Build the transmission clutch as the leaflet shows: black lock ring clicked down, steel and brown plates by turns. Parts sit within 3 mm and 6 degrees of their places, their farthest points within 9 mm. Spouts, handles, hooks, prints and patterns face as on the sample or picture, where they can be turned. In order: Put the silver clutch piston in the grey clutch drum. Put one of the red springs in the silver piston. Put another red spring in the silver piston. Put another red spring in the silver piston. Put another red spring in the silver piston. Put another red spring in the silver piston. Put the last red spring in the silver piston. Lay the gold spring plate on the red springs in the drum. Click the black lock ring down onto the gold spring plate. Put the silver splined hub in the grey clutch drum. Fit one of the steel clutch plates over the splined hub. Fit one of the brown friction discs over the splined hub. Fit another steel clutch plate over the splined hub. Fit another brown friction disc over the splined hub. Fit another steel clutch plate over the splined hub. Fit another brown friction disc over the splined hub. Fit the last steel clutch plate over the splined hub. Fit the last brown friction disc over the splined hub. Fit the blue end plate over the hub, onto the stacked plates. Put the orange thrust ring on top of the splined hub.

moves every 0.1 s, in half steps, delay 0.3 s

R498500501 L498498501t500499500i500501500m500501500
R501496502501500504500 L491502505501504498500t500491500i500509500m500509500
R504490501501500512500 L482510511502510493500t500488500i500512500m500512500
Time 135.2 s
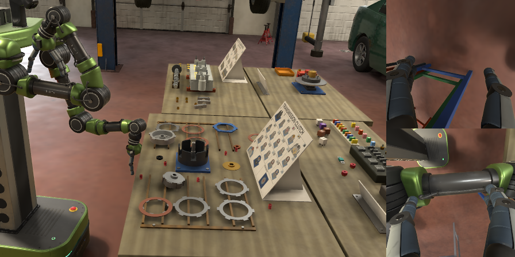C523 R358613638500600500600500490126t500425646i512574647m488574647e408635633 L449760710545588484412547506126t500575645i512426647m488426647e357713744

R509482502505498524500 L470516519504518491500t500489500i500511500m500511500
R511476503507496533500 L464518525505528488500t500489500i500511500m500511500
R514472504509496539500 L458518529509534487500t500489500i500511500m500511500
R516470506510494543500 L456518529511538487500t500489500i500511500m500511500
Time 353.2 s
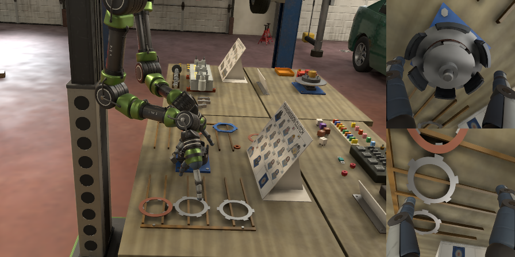C523 R512690558500600500463500593126t500422644i512588640m488604628e429625614 L515687633500600503583499555126t500591637i512412640m488396628e455623695

L496486616
L497510626498496501500
L497522628498496501500
L497526628499496498500
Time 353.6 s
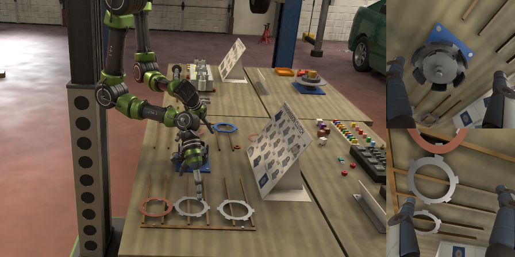C523 R512690558500600500463500593126t500422644i512588640m488604628e429625614 L514678644500600502583499556126t500591637i512412640m488396628e452625702

L497528626499496498500
L497528626499496498500
L497528626500496500500
L495528626500496500500
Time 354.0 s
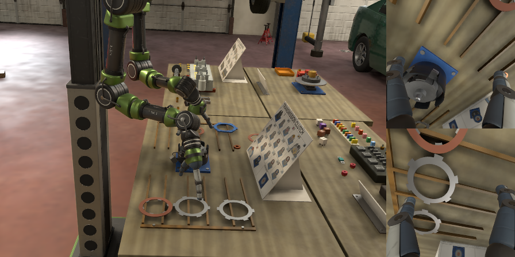C523 R512690558500600500463500593126t500422644i512588640m488604628e429625614 L514682665500600501581500558126t500591637i512412640m488396628e442627716

L495528626499496498500
L497528626499496498500
L497528621499496498500
L497526611
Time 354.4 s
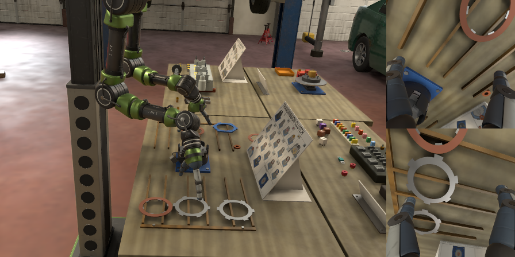C523 R512690558500600500463500593126t500422644i512588640m488604628e429625614 L514687687499600500580501560126t500591637i512412640m488396628e431626724

L497522597501496498500
L496516574
L498510552
L498506530
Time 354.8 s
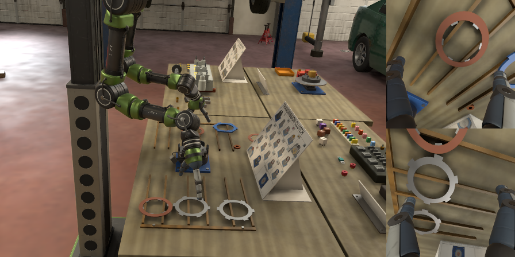C523 R512690558500600500463500593126t500422644i512588640m488604628e429625614 L514692707499600499579501562126t500591637i512412640m488396628e420624724

hold
L500500506
hold
hold
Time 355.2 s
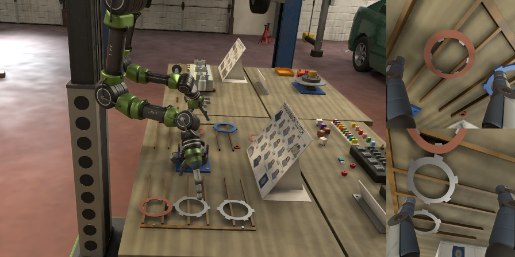C523 R512690558500600500463500593126t500422644i512588640m488604628e429625614 L514694716500600500578500563126t500591637i512412640m488396628e416623721

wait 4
L499500498
hold
L499500498
hold
hold
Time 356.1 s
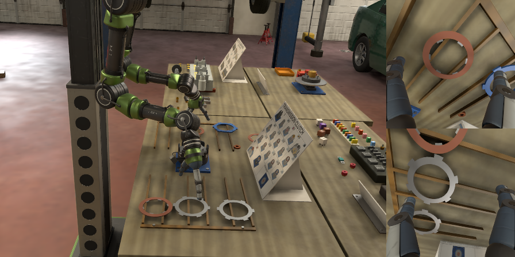C523 R512690558500600500463500593126t500422644i512588640m488604628e429625614 L514694717500600500578500563126t500591637i512412640m488396628e416623721

Lt500493504i500508504
Lt500486507
Lt500486507
Lt500486505
hold
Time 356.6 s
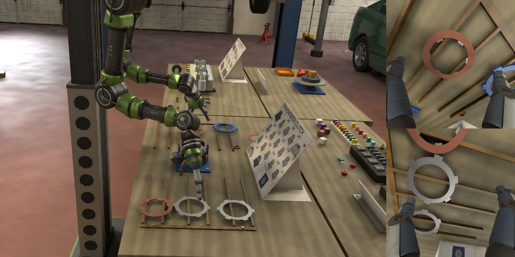C523 R512690558500600500463500593126t500422644i512588640m488604628e429625614 L514694716500600500578500563126t500586640i512417642m488396628e416623721

hold
hold
hold
hold
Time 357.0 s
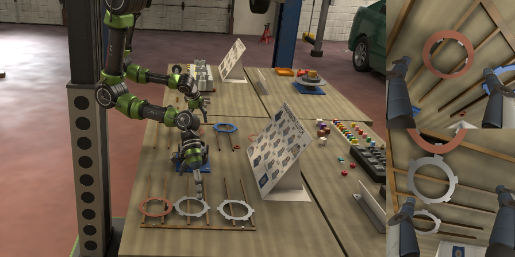C523 R512690558500600500463500593126t500422644i512588640m488604628e429625614 L514694716500600500578500563126t500572645i512420644m488396628e416623721

L498518499
L498534499
L498542499
L499540498
L498532501
L498526501
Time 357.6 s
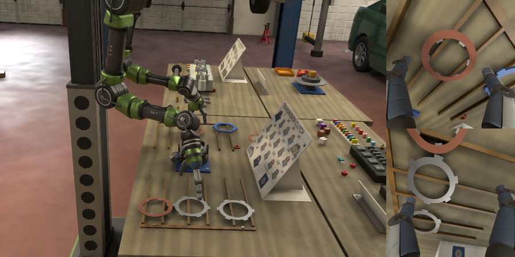C523 R512690558500600500463500593126t500422644i512588640m488604628e429625614 L514697716500600500578500563126t500571645i512420644m488396628e417623721

hold
hold
hold
hold
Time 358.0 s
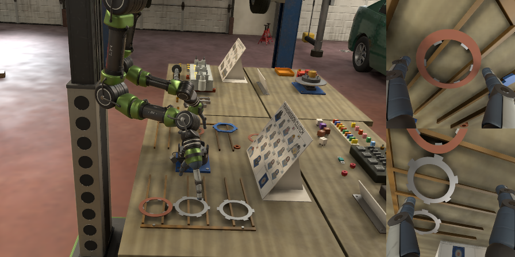C523 R512690558500600500463500593126t500422644i512588640m488604628e429625614 L514703716500600500578500563126t500571645i512420644m488396628e418623721

Lt500491500i500507502
hold
Lt500492500i500507502
Li500507502
Li500507501
Li500507501
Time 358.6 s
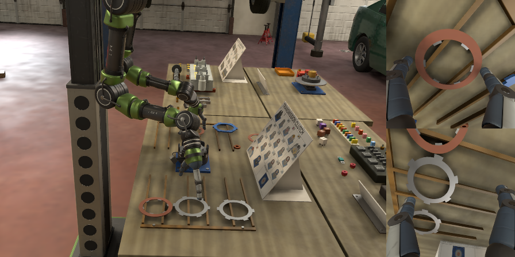C523 R512690558500600500463500593126t500422644i512588640m488604628e429625614 L514703716500600500578500563126t500565645i512424645m488396628e418624721

Li500507501
Lt500497501i500509501
Lt500496501i500511502
Lt500494502i500512502
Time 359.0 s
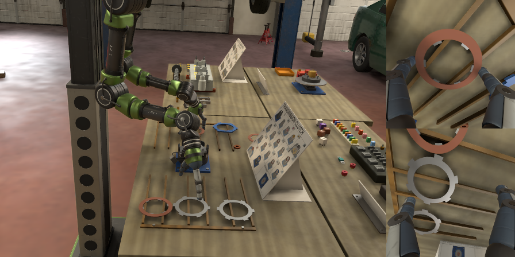C523 R512690558500600500463500593126t500422644i512588640m488604628e429625614 L514703716500600500578500563126t500563645i512430646m488396628e418624721

Lt500491502i500515502
Lt500489502i500517503
hold
Lt500497500
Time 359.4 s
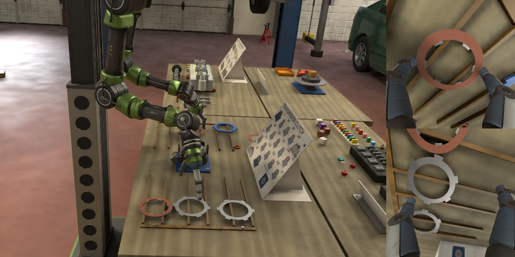C523 R512690558500600500463500593126t500422644i512588640m488604628e429625614 L514703716500600500578500563126t500564645i512433646m488396628e418624721

Lt500495500
L500496500t500493501
L500494500t500488502
L500490500t500484503
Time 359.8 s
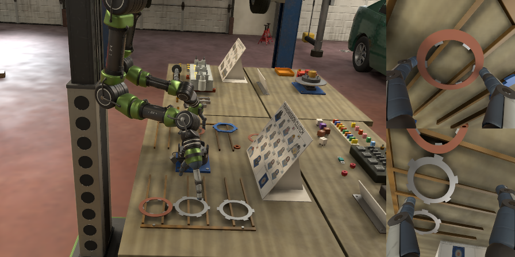C523 R512690558500600500463500593126t500422644i512588640m488604628e429625614 L514703716500600500578500563126t500566644i512435647m488396628e418624721

L498486501t500480503
L498482501
L498480501
L498480501
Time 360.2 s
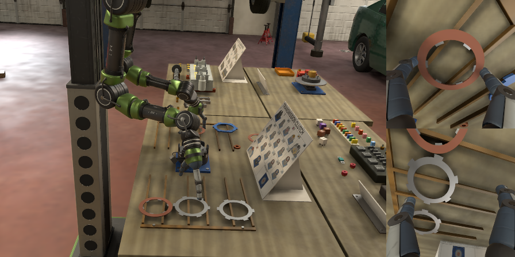C523 R512690558500600500463500593126t500422644i512588640m488604628e429625614 L514702716500600500578500563126t500563645i512433646m488396628e418623721

L498482501
L498486501
hold
hold
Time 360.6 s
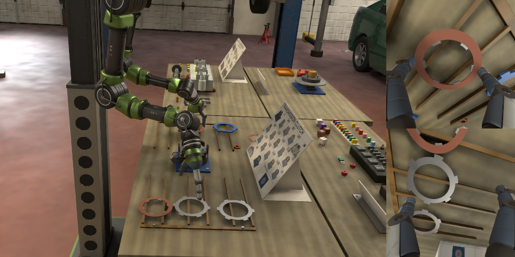C523 R512690558500600500463500593126t500422644i512588640m488604628e429625614 L514699716500600500578500563126t500560646i512431645m488396628e417623721

hold
L498482494
L499466484
L499454459500502500500
L499450432
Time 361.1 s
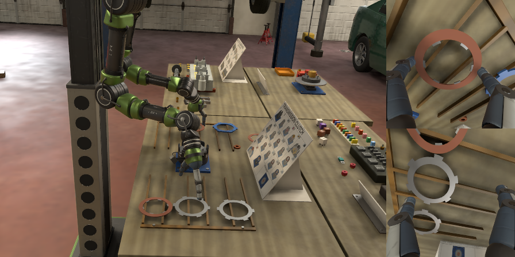C523 R512690558500600500463500593126t500422644i512588640m488604628e429625614 L514698716500600500578500563126t500560646i512431645m488396628e417623721

L500452404500504500500
L500458385
L499466373498504501500
L500470369498504501500
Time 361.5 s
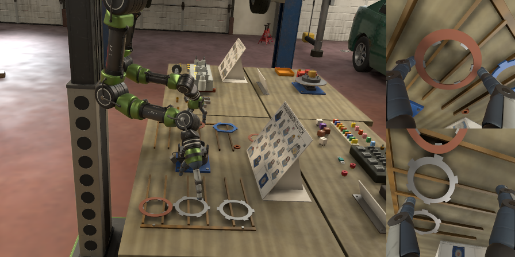C523 R512690558500600500463500593126t500422644i512588640m488604628e429625614 L514692710501600500578499562126t500560646i512431645m488396628e418623724

L499472367
L500472369499504502500
L498472370499504502500
L500472369498504501500
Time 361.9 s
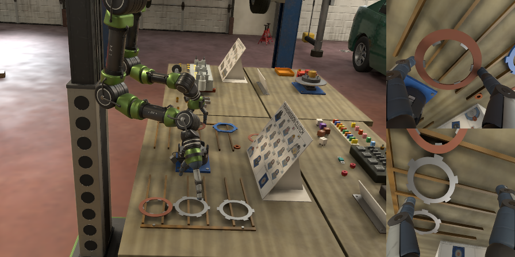C523 R512690558500600500463500593126t500422644i512588640m488604628e429625614 L514685690501600500580499560126t500560646i512431645m488396628e427625726

L498474370498504501500
L500474369498504501500
L498476370
L499480373500504500500
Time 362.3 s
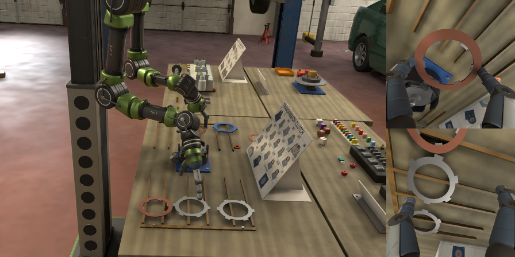C523 R512690558500600500463500593126t500422644i512588640m488604628e429625614 L514681667500600500581500559126t500560646i512431645m488396628e440627719

L497496388500504500500
L497514411
L497528447498502501500
L499532475498502501500
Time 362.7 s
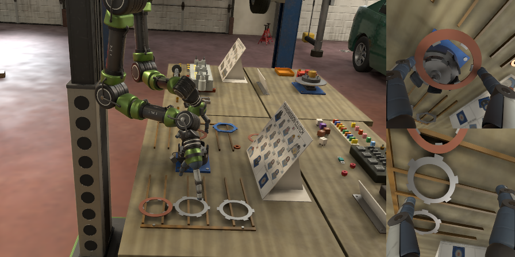C523 R512690558500600500463500593126t500422644i512588640m488604628e429625614 L514677644500600500582500557126t500560646i512431645m488396628e450626705

L499524496
hold
hold
hold
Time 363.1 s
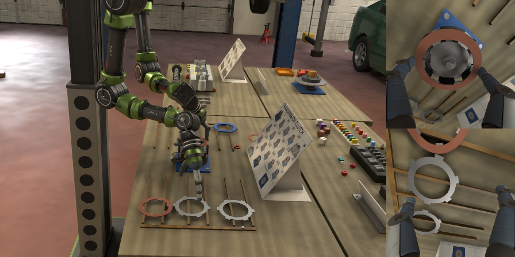C523 R512690558500600500463500593126t500422644i512588640m488604628e429625614 L514681632500600500583500556126t500560646i512431645m488396628e454624696

hold
hold
hold
hold
hold
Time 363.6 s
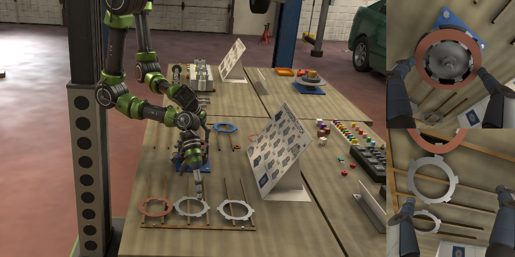C523 R512690558500600500463500593126t500422644i512588640m488604628e429625614 L514683632500600500583500555126t500560646i512431645m488396628e454624696

L497498503
hold
L497498503
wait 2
L499502502502498499500
L499506502504498499500
L499512502
L499514502
L499516502
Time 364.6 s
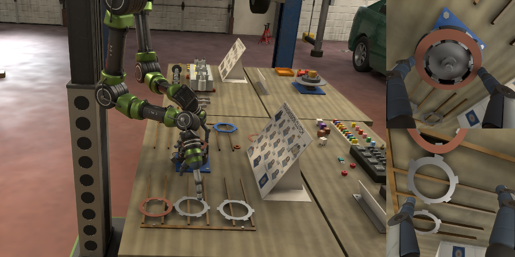C523 R512690558500600500463500593126t500422644i512588640m488604628e429625614 L514683633500600501583500556126t500560646i512431645m488396628e454624696

L499516502
L498516501
L498516501
L498512501
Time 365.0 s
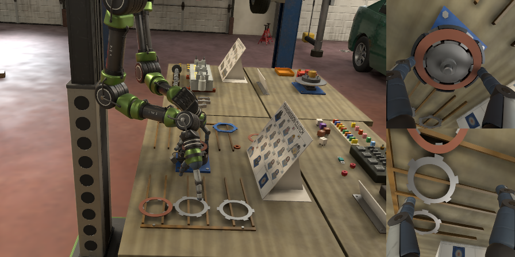C523 R512690558500600500463500593126t500422644i512588640m488604628e429625614 L515686633500600502583499556126t500560646i512431645m488396628e455624696

hold
L497504503
Lt500503500
Lt500504500
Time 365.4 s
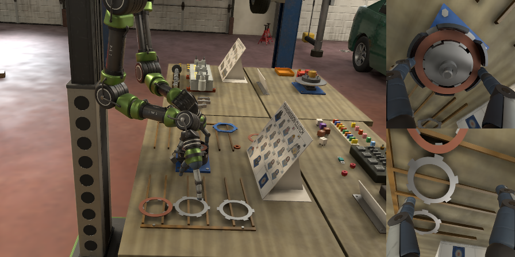C523 R512690558500600500463500593126t500422644i512588640m488604628e429625614 L515688633501600502583498556126t500560646i512431645m488396628e455623695

Lt500505500
hold
L501502504t500497501
Lt500493501
hold
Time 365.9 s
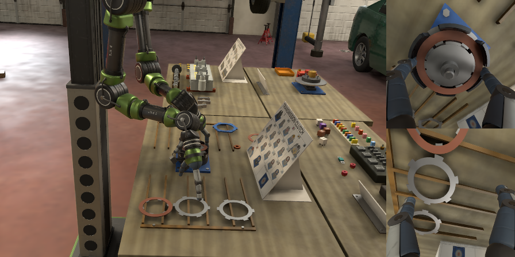C523 R512690558500600500463500593126t500422644i512588640m488604628e429625614 L514688632500600502583499556126t500566645i512434646m488396628e455623695

Lt500495500
Lt500493500
L501500502t500491501
Lt500488502
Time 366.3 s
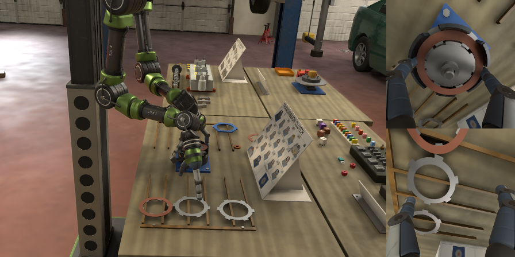C523 R512690558500600500463500593126t500422644i512588640m488604628e429625614 L514688632500600501583499556126t500565645i512434646m488396628e455623695

Lt500487503
Lt500485503
L501500502
hold
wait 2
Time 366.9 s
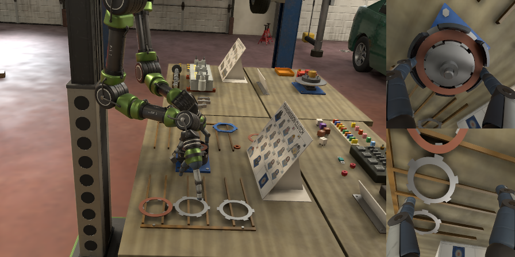C523 R512690558500600500463500593126t500422644i512588640m488604628e429625614 L514688633500600502583499556126t500562645i512432646m488396628e455623695

Lt500505502i500493499
Lt500501503
Lt500499503i500492498
Lt500504501i500492498
Lt500509499i500493498
Lt500515495i500496499
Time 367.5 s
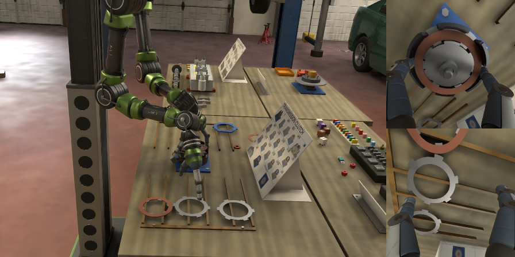C523 R512690558500600500463500593126t500422644i512588640m488604628e429625614 L515688633500600502583499556126t500564648i512427645m488396628e455623695

Lt500517492
Lt500504497
Lt500496501i500501501
Lt500492503
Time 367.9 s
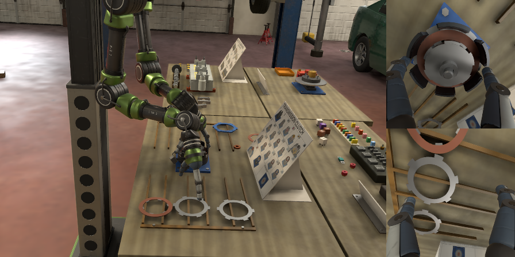C523 R512690558500600500463500593126t500422644i512588640m488604628e429625614 L515688632500600502583499556126t500574646i512419643m488396628e455623695

Li500500501
Lt500497501
hold
hold
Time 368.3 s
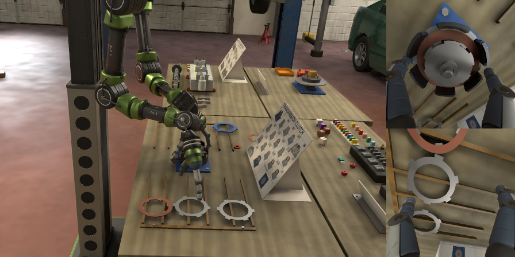C523 R512690558500600500463500593126t500422644i512588640m488604628e429625614 L515688632500600502583499556126t500574645i512420644m488396628e455623695

R503504480 L497470503
R507510459 L502442506
R509514443500502500500 L522424527500496500500
R510516441 L546424551500492500500
R507512452 L565430573500488500500
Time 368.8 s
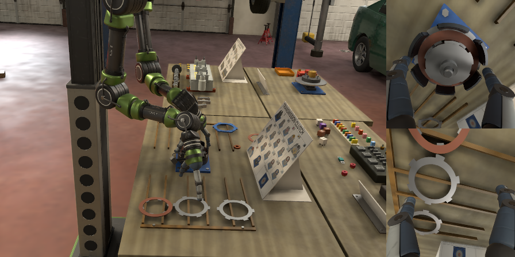C523 R512691556500600500463500593126t500422644i512588640m488604628e430625614 L515686633500600502583499556126t500572645i512419644m488396628e455623695

R507508465 L574434583500486500500
R501504481 L577438586500486500500
L577440588499488498500
L577442588499488498500
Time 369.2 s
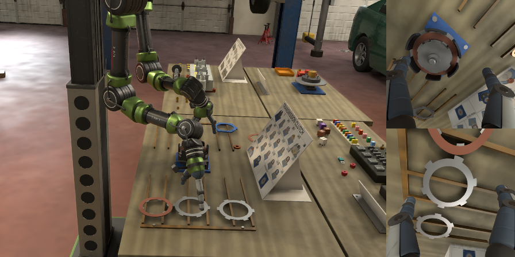C523 R514694547500600500464500593126t500422644i512588640m488604628e437626612 L523673641500600501580499560126t500572645i512419644m488396628e456624698

L579442586499488498500
L579442586500488500500
L579442587500488500500
L579442587500486500500
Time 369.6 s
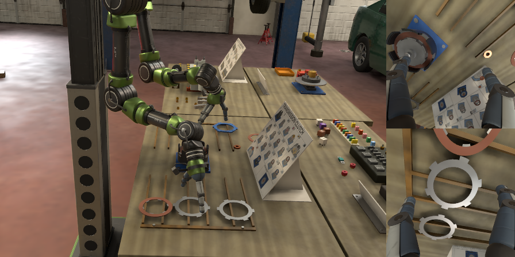C523 R514694545500600500464500593126t500422644i512588640m488604628e438626611 L536663656500600501575500566126t500572645i512419644m488396628e459624700

L577442588499486498500
L577442588499488498500
L575444587500488500500
L570448578502488499500
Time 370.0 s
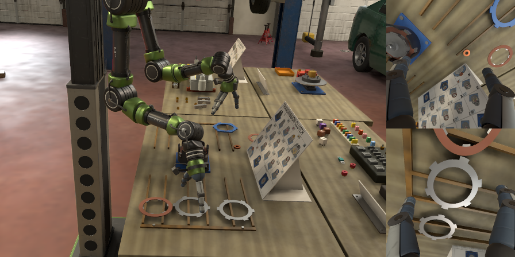C523 R514694545500600500464500593126t500422644i512588640m488604628e438626611 L551653670500600500570500571126t500572645i512419644m488396628e466622701

L562454570502490499500
L547464553500492500500
L532474539
R498498501 L517486522
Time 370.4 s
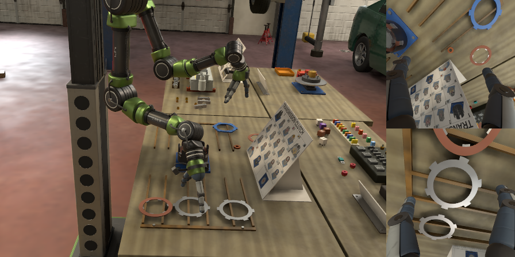C523 R514694545500600500464500593126t500422644i512588640m488604628e438626611 L565643686500600500564500577126t500572645i512419644m488396628e478618702

hold
hold
L498498501
hold
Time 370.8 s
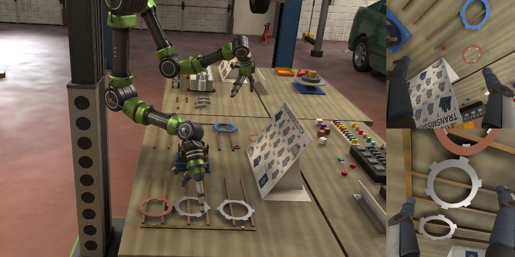C523 R514694545500600500464500593126t500422644i512588640m488604628e438626611 L569640691499600499563501578126t500572645i512419644m488396628e482617703

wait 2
R501516502
R501532504
R501542504
R499540502
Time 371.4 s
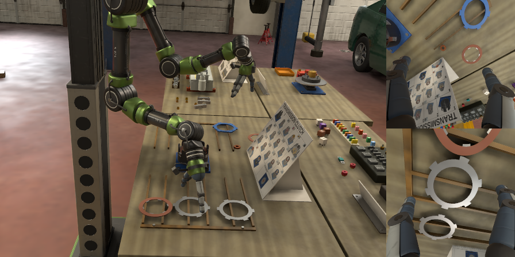C523 R514694545500600500464500593126t500422644i512588640m488604628e438626611 L570640691500600500563501578126t500572645i512419644m488396628e482617703

R499532502
R499524502
hold
R498506501
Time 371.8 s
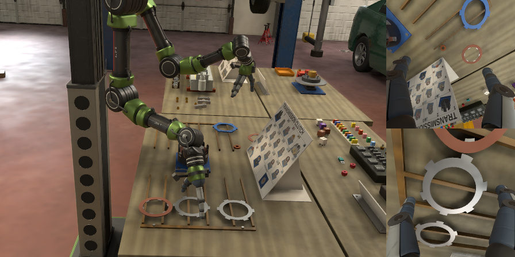C523 R515701545499600500464500593126t500422644i512588640m488604628e439626610 L569640691500600500563501578126t500572645i512419644m488396628e482617703

hold
hold
hold
Rt500507501i500488506
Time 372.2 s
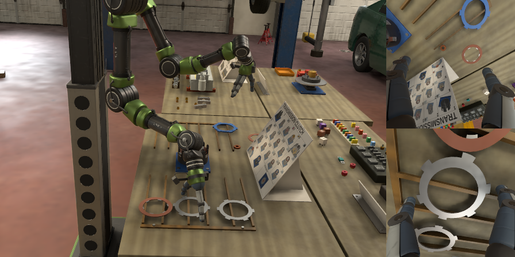C523 R515704546500600500464500593126t500422644i512588640m488604628e440626610 L569640691500600500563501578126t500572645i512419644m488396628e482617703

Ri500489505
Rt500507501i500490504
Rt500505501i500493502
Rt500505501i500492502
Rt500507501i500490503
Rt500509501i500487504
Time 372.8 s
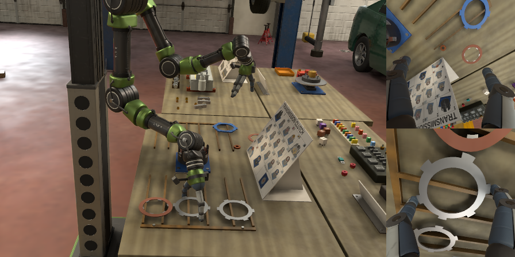C523 R515704545500600500464500593126t500429645i512577644m488604628e440626610 L569640691500600500563501578126t500572645i512419644m488396628e482617703

Rt500511502i500484505
Rt500513502i500483505
Rt500513504
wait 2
R498496501
R498494501
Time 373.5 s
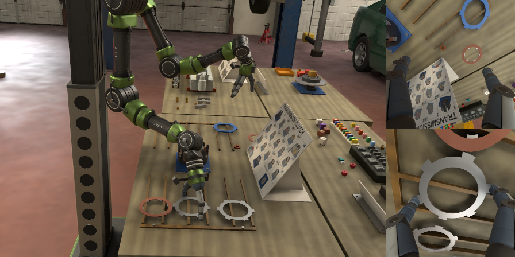C523 R515704545500600500464500593126t500431645i512577644m488604628e440626610 L569640691500600500563501578126t500572645i512419644m488396628e482617703

R498490501
R498488501
R499484502
R499480502
R499478502
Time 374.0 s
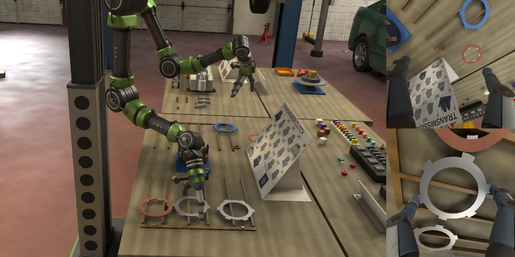C523 R515703545500600500464500593126t500431645i512577644m488604628e439626610 L570640691500600500563501578126t500572645i512419644m488396628e482617703

R498478501
R498482501
R498486501
hold
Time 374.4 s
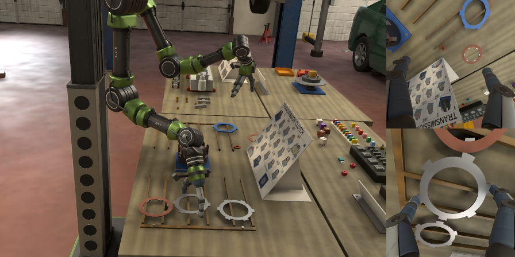C523 R515700545500600500464500593126t500431645i512577644m488604628e439626610 L569640691500600500563501578126t500572645i512419644m488396628e482617703

hold
hold
R497492520500496500500 Lt500496500i500511503m500529517
R497486538500492500500 Lt500488500i500519503m500542519
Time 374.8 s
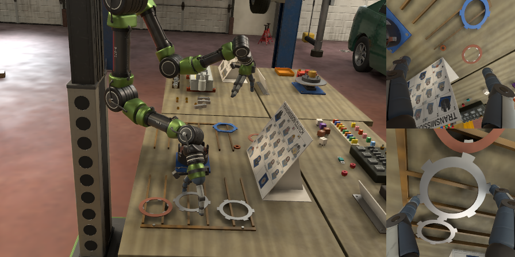C523 R515698545500600500464500593126t500431645i512577644m488604628e439626610 L569640691500600500563501578126t500572645i512419644m488396628e482617703

R497478568500488500500 Lt500488500i500517502m500538515
R499470590499484498500 Lt500489500i500512500
R499464613500480500500 Lt500489500i500511500m500514501
R498460623502476499500 Lt500489500i500511500m500512500
